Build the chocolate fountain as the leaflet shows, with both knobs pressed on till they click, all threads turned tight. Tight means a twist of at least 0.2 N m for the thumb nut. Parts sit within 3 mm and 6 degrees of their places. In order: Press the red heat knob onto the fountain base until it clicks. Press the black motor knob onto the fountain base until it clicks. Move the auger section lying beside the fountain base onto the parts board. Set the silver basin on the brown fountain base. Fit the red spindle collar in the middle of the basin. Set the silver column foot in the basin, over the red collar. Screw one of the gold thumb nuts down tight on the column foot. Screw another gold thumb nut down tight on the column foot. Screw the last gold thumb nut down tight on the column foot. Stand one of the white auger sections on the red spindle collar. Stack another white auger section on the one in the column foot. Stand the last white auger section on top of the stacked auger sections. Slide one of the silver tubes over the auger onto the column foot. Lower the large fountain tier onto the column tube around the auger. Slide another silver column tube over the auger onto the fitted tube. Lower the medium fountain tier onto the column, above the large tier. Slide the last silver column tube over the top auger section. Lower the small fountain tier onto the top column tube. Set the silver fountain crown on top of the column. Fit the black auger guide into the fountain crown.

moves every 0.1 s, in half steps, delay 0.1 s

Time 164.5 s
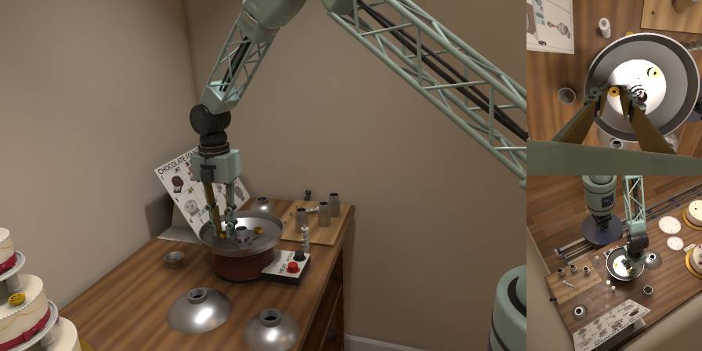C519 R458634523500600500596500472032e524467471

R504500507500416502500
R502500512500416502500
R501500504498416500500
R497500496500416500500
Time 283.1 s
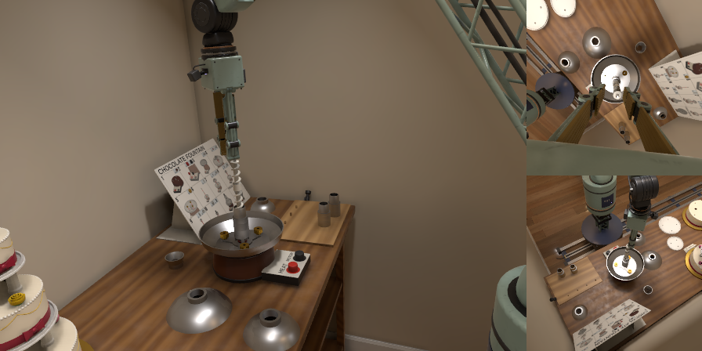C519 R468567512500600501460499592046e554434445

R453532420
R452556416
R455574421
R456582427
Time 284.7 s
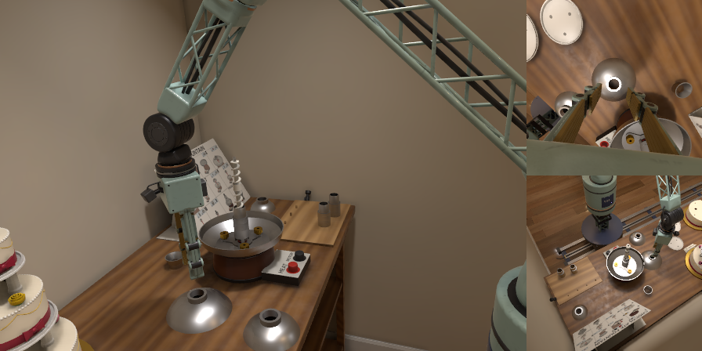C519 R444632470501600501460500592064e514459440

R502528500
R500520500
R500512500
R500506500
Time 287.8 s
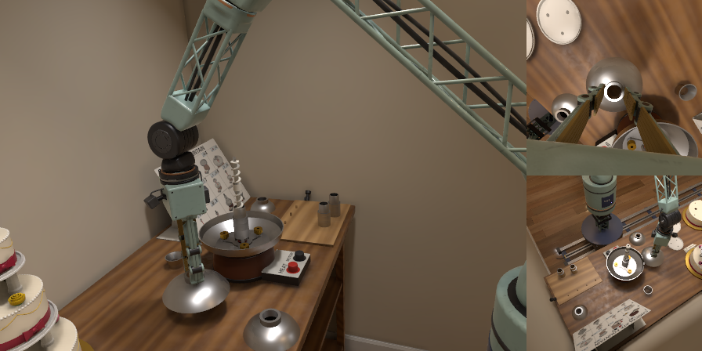C519 R444627470499600500460500592049e519454438

R506386507
R509388514
R510390520
R514394528
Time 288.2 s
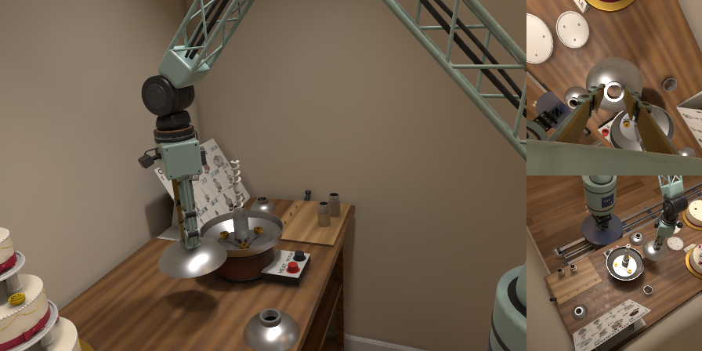C519 R445607471500600500460500592049e528446435

R517394533
R523398540
R526400546
R529404551
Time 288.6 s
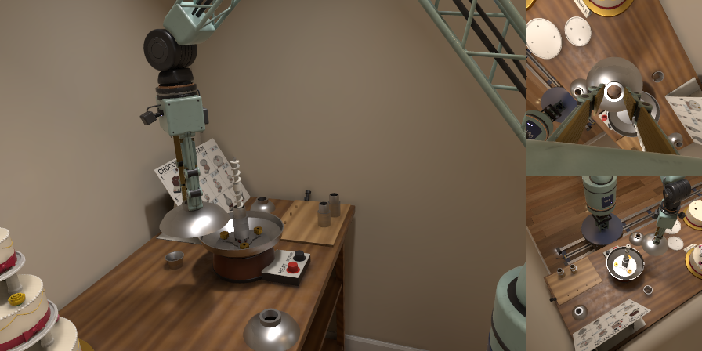C519 R449584478500600499460500592049e540438435

R532408555
R533410561
R536416564
R539422570
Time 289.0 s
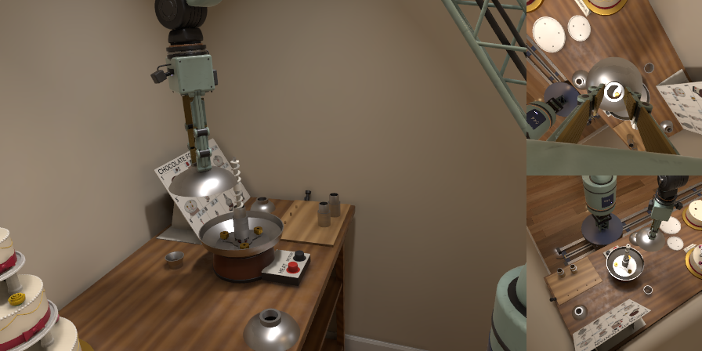C519 R456562491499600499460501592049e552432437

R542428573
R544440577
R547454578
R542476573
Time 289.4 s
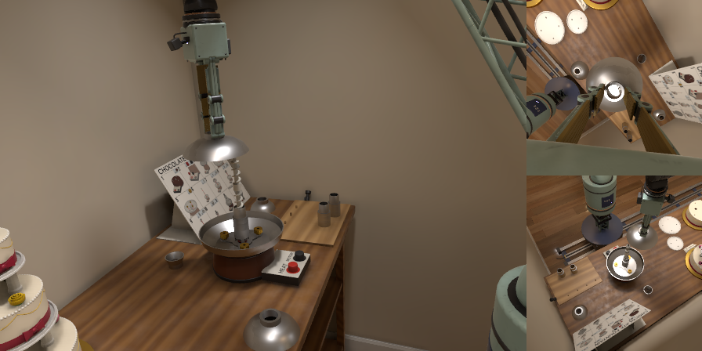C519 R465548506499600499460501592049e558431442

R533500561
R523526542
R515542525
R507542513
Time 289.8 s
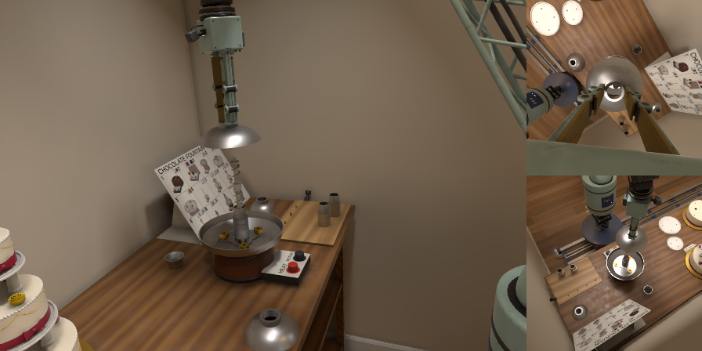C519 R472550518500600499460501592049e559432447

R501534504
R500524500
R500516498
R500508498
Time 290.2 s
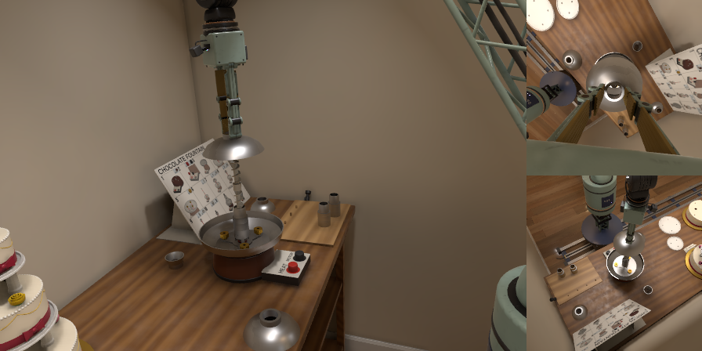C519 R472556519500600500460501592049e558433448

R500504500
R500502500
hold
hold
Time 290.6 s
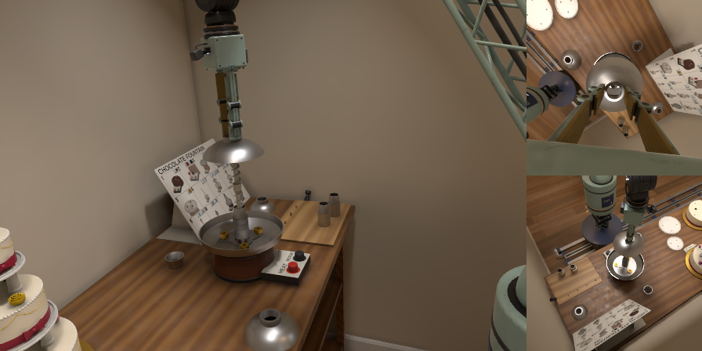C519 R472558519500600500460500592049e558433448

R500512500
R500528500
R500548500502500500500
R500560500
R500570498
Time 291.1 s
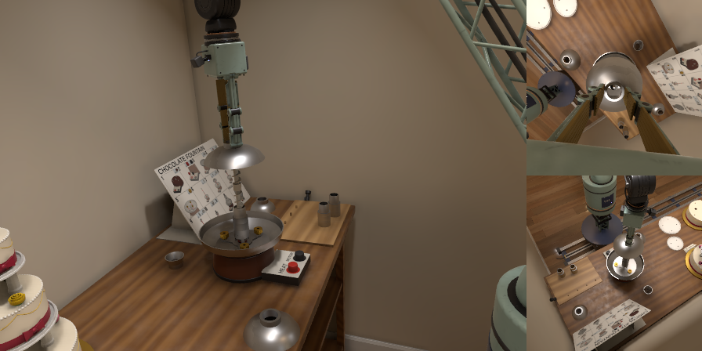C519 R472563519500600500460500592049e556434449

R500574500
R502574500
R500574500
R500574500
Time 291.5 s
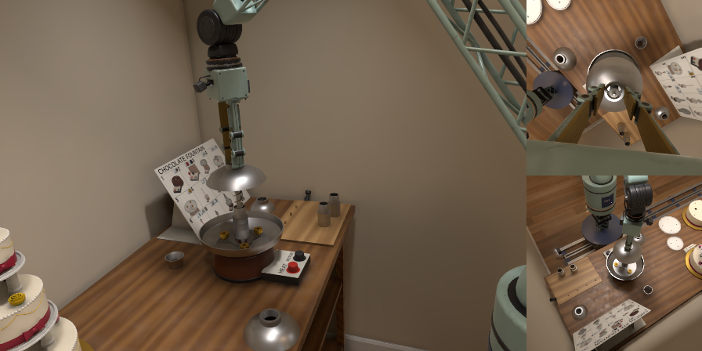C519 R472581519501600500460500592049e550439454

R500574500
R502574500
R500574500
R500568500
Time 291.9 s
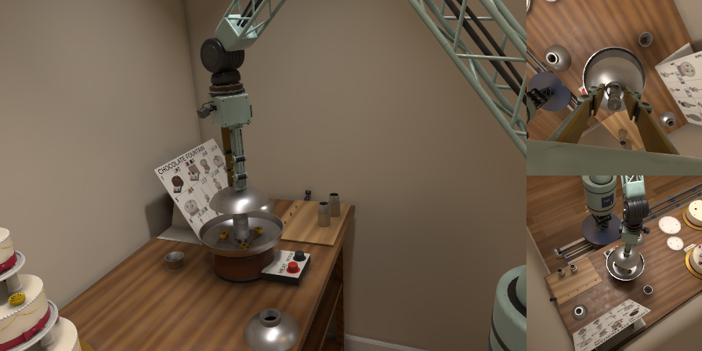C519 R472595519501600500460500592049e546443457

R500560500
R502542500
R500530500
R500522500
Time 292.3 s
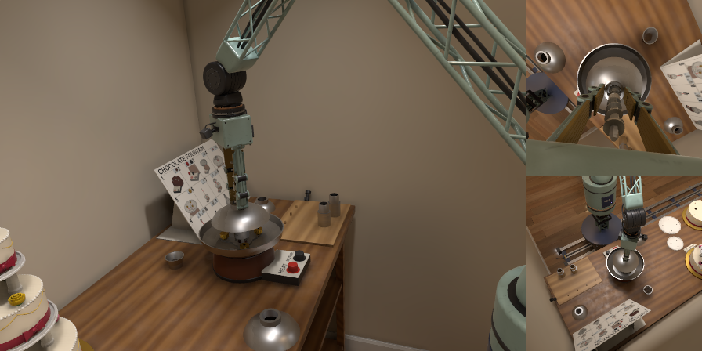C519 R472608519500600500460500592049e542448461

R500518500
R500516500
R500512500
R500508500
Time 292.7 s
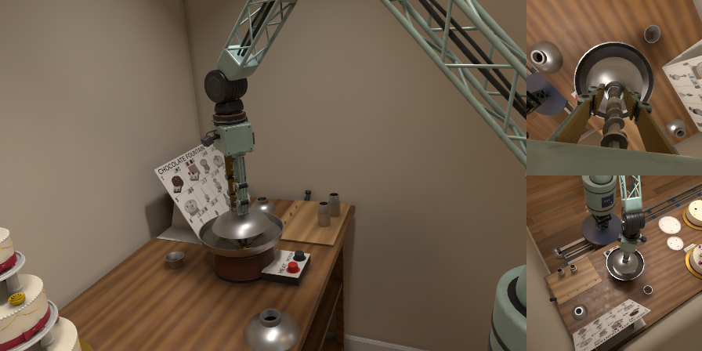C519 R472613519500600501460500592049e540450463

hold
hold
R500500500500500500510
hold
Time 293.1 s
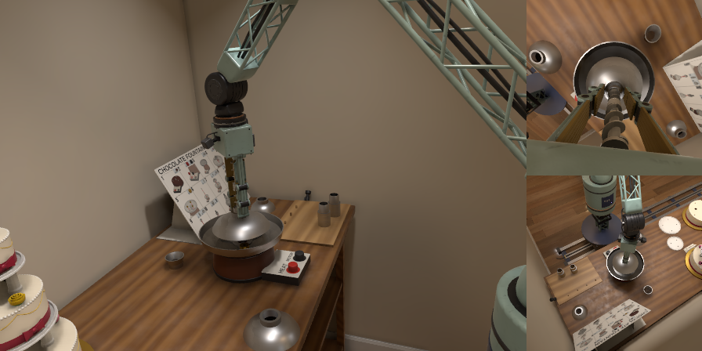C519 R472614519500600501460500592049e539450463

hold
hold
R500492500
R500476500
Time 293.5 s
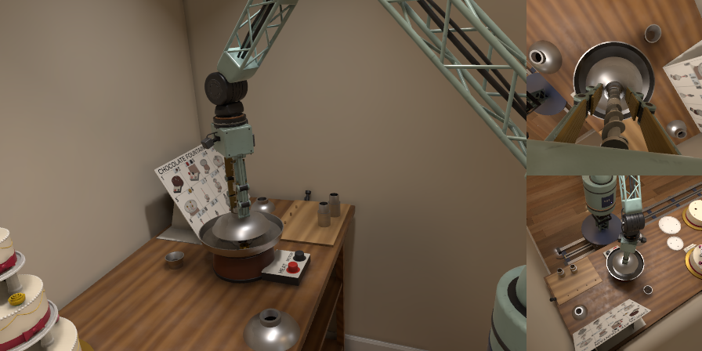C519 R472614519500600500460500592059e539450463

R509462506
R524460518
R544468536
R566478554
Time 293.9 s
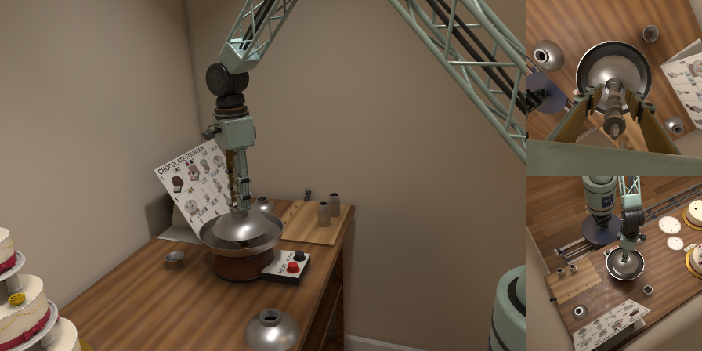C519 R474607520500600501460499592059e543447461

R583492567498500500491
R588500572
R588506572
R590510571
